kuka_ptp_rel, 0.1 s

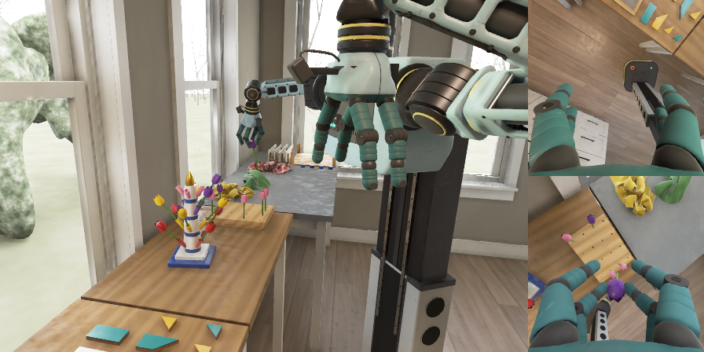R joints 82 133 -90 107 -106 76 -50, 155 -692 355, -3 -35 -94, -89 -42 19, 40, tips 19 -28 131, 19 28 131, -19 18 131, -19 -19 132. L joints 128 91 -95 133 -67 114 -44, 296 331 502, 0 0 -100, 0 -100 0, 112, tips 19 66 131, 19 -66 131, -19 -66 131, -19 66 131. Torso joints 867. Base. Camera 537 721 604, -29 -92 -26, -95 30 1

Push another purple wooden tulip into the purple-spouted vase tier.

R: PTP_REL {A1 -0.41, A2 -3.25, A3 1.08, A4 1.19, A5 -0.26, A6 2.64, A7 1.45}
R: GRIP(40.7)
